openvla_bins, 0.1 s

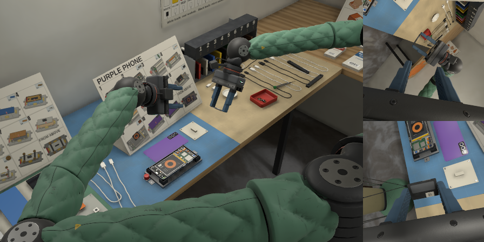R 135 -53 1397, -33 93 15, -65 -33 68, 50. L -10 -74 1212, 62 0 78, -4 -100 3, 44. Base. Camera 994, 0 -77 -64

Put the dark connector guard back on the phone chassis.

125 127 124 116 124 136 110 128 128 128 128 128 128 101 128 128 128
